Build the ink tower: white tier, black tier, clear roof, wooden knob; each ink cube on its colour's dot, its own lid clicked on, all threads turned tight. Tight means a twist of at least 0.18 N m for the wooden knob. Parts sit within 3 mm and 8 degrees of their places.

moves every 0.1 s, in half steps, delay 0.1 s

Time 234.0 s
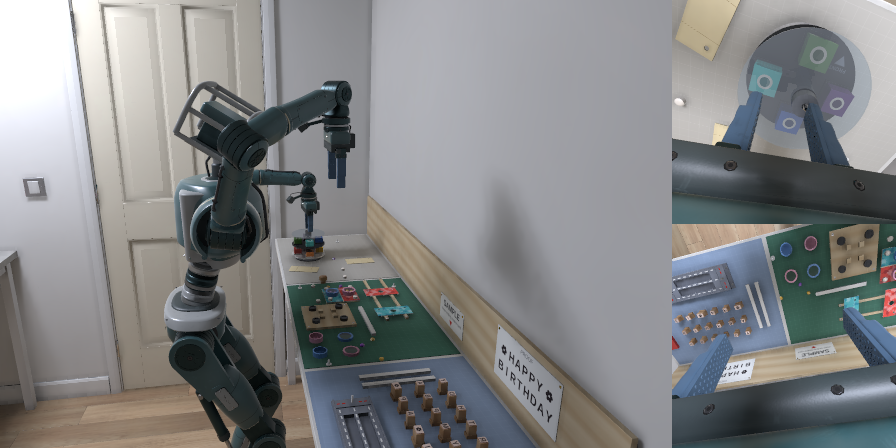C516 R501562564501600501481499598110e452533512 L473654761500600500466500594043e400594745

L528516383500450500500
L526516382498448499500
L529516381498448499500
L531514382498448499500e550544497
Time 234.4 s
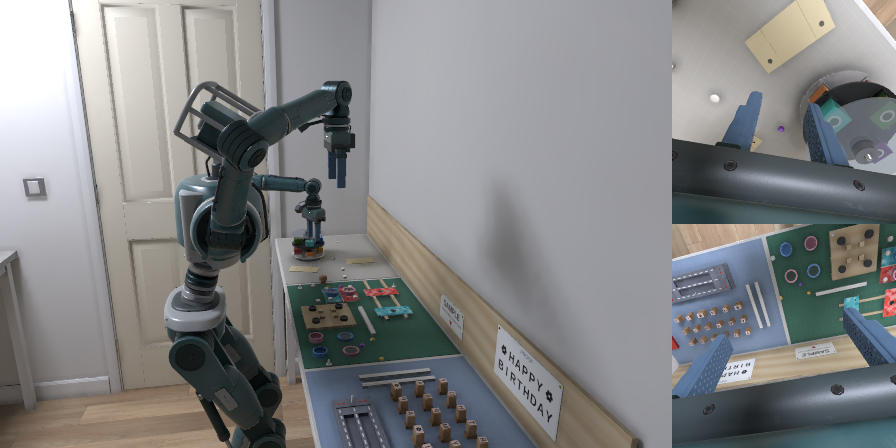C516 R501562564501600501481499598110e452533512 L479658736500600501435500576043e406601745

L531516382498448499500
L528520383498448499500
L525534390498448499500
L522546405500452500500
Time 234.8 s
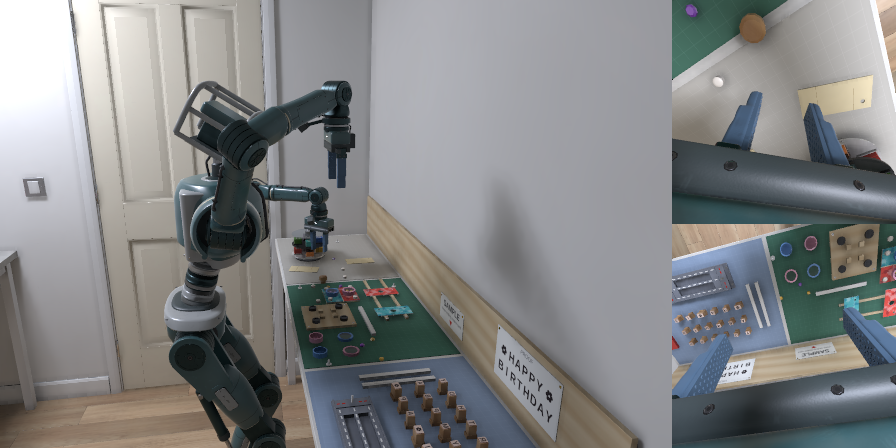C516 R501562564501600501481499598110e452533512 L485661713500600500413500550043e416610744

L513552438500462500500
L507548470498476499500
L502530490498488499500
hold
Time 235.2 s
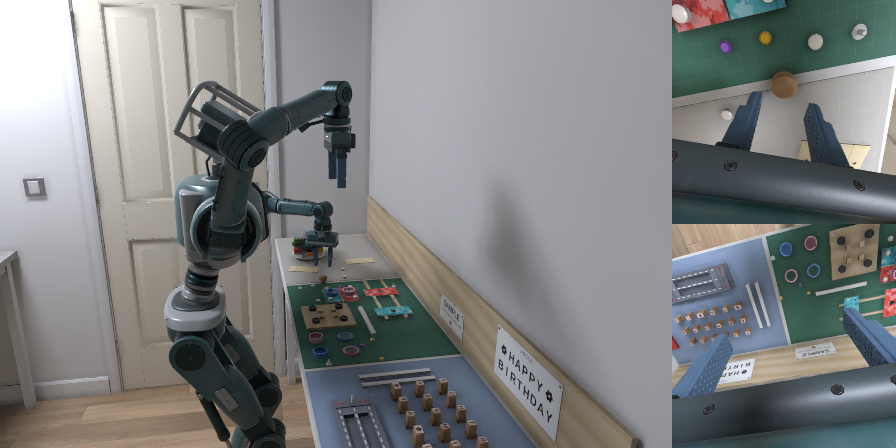C516 R501562564501600501481499598110e452533512 L488671699500600500403500524043e425620739

L500502500
hold
L499500502
hold
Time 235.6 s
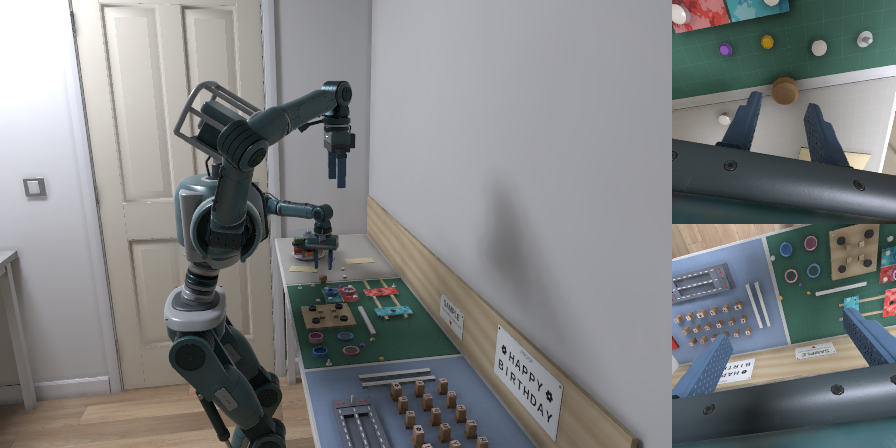C516 R501562564501600501481499598110e452533512 L488673698500600500402500522043e425621739

L499498502
hold
L499500502
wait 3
L500500500500478500500
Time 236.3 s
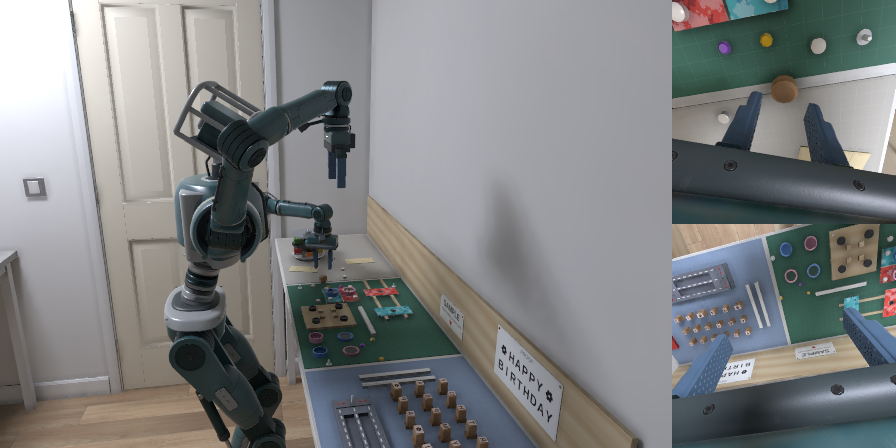C516 R501562564501600501481499598110e452533512 L488673699500600500402500522043e424621739

L498500499500458500500
L497498497500456500500
L498498495500462500500
L497500497500478500500
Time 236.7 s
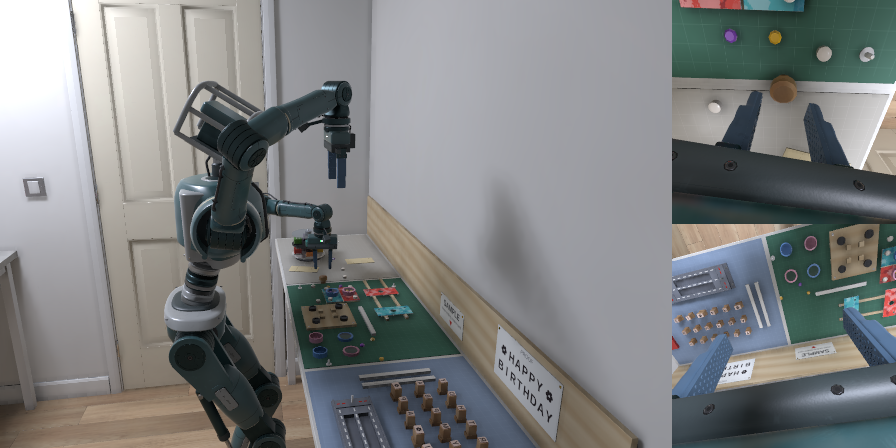C516 R501562564501600501481499598110e452533512 L488672698500600500400500495043e424622739

hold
hold
L500500500500500500500
L500502500500498500503
L502508501496498500500
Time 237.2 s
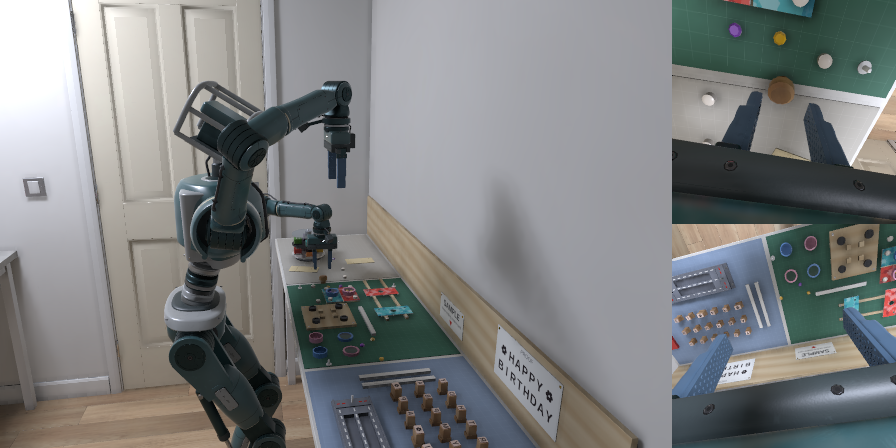C516 R501562564501600501481499598110e452533512 L487672698500600500401500489044e424622739

L504516502492496498500
L503524503487492499500
L501528503484492497500
L501530503482492496500e480492506
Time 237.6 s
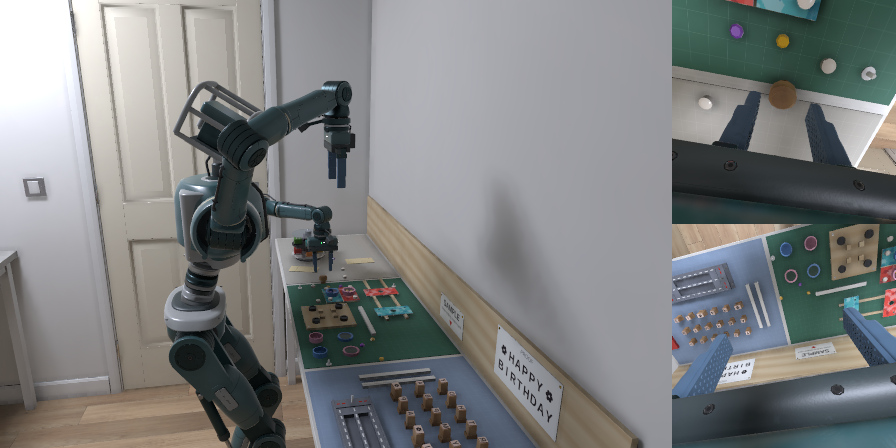C516 R501562564501600501481499598110e452533512 L488676698501600493401500484046e421622739

L502530501484492497500
L500526500489494499500
L500520500494496499500
L500512500
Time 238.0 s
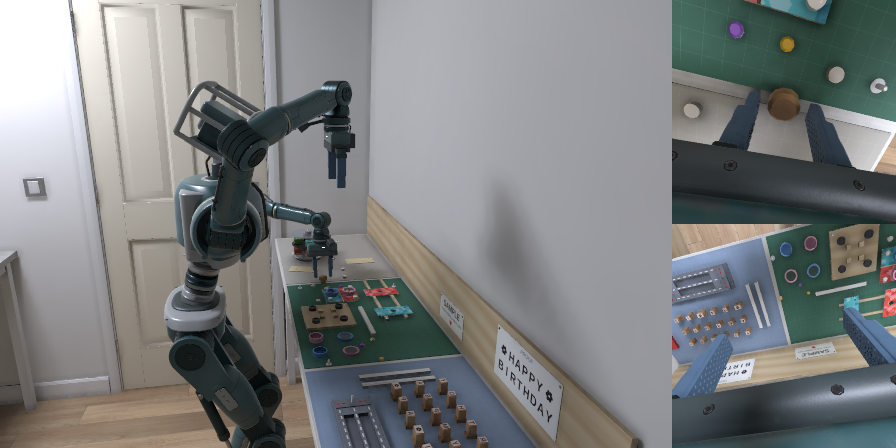C516 R501562564501600501481499598110e452533512 L488682699503598483402500479046e418622740

hold
hold
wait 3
L501500498
hold
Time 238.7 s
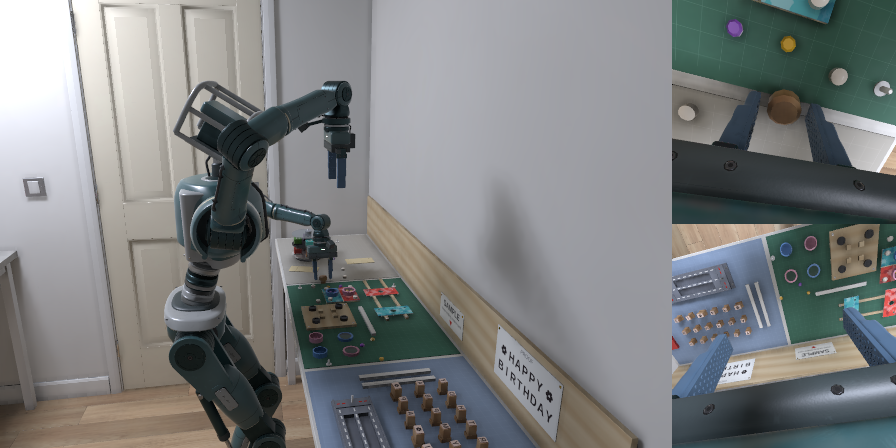C516 R501562564501600501481499598110e452533512 L488683699504598482402500479046e418622740

hold
hold
L500500500500500500460
L500500500500500500460
L500500500500500500460
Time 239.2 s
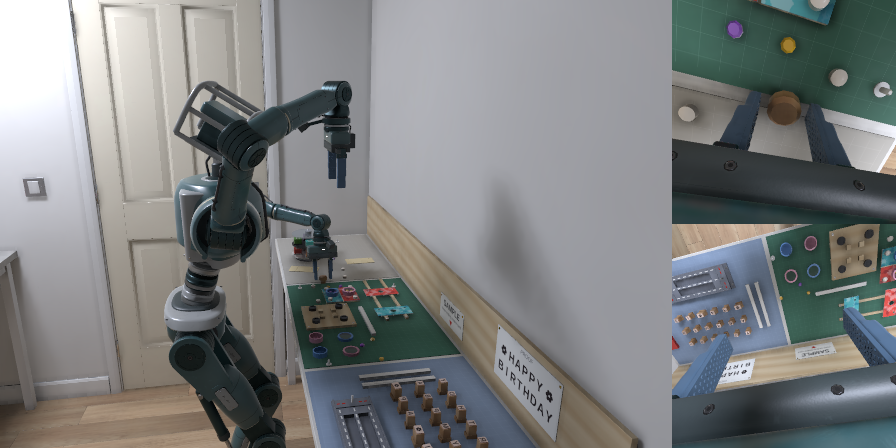C516 R501562564501600501481499598110e452533512 L488683698504598482402500479041e418622740

hold
hold
hold
L500484500500498500500
L499458502502492501500
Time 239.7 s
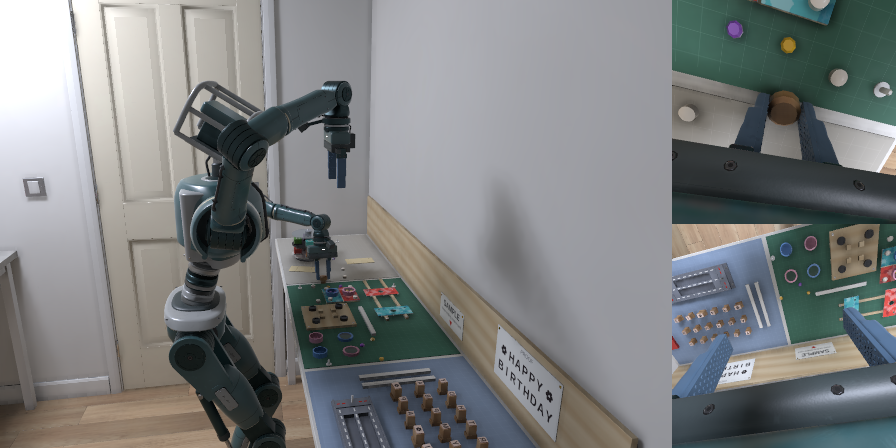C516 R501562564501600501481499598110e452533512 L488683698504598482402500479030e418622740

L495434520504480502500
L488420550504464502500
L479422578505454503500
L472438599507450503500
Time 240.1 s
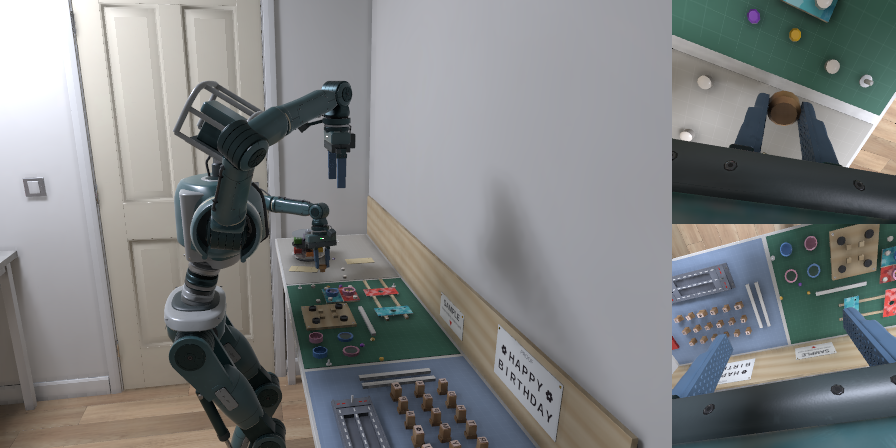C516 R501562563501600501481499598110e452533512 L487671704506599485407500464030e415615742

L469450609506448505500
L469456614506448505500
L467458613506450505500
L467458613506450505500
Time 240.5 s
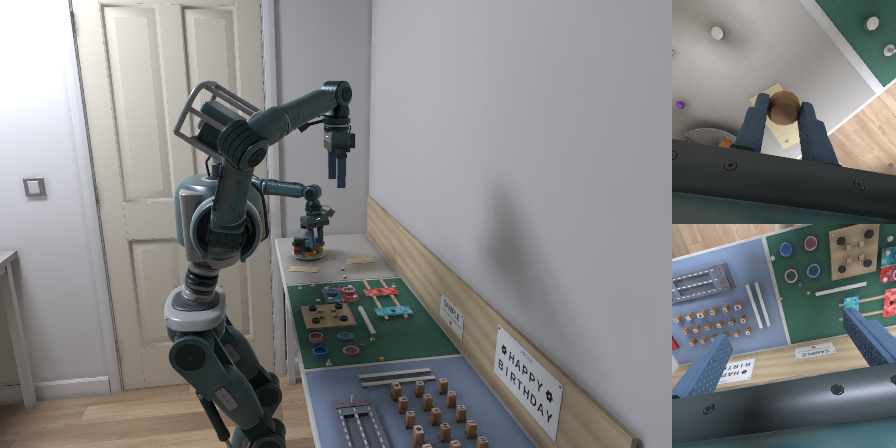C516 R501562564501600501481499598110e452533512 L480659726507599492428500431030e403599745

L467458615506448507500
L465460614504448506500
L466464612504450506500
L466472610504452506500
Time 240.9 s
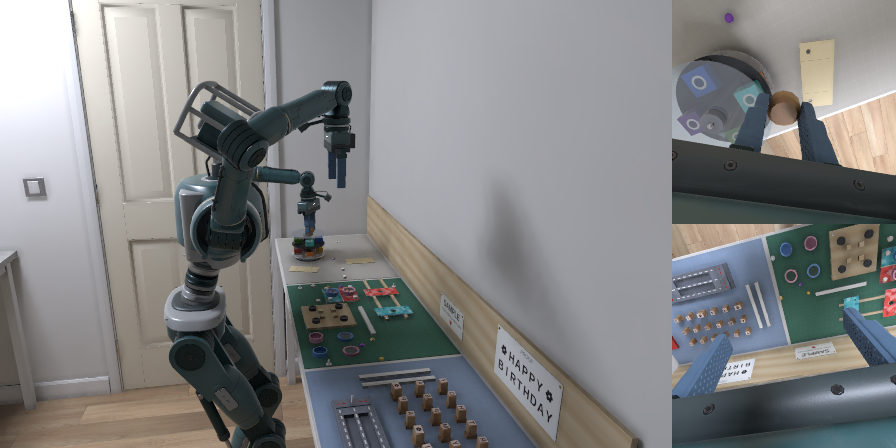C516 R501562564501600501481499598110e452533512 L473650751505600498460500409030e396588745

L471492590504458506500
L481518560502470505500
L491528529501484503500
L498516510502494501500
